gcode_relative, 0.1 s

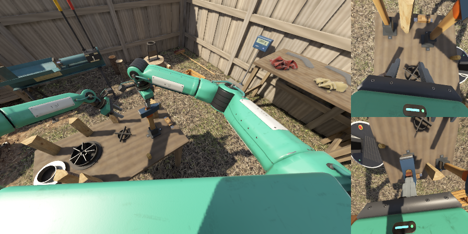R 579 132 306, 0 0 -100, 85 52 0, 0. L 616 332 196, 17 -47 -87, -94 -35 0, 52. Base. Camera 130 0 784, 60 -3 -80, -4 -100 0

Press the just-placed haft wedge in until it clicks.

T1 G91 G1 X-0.1 Y0.0 Z-4.4
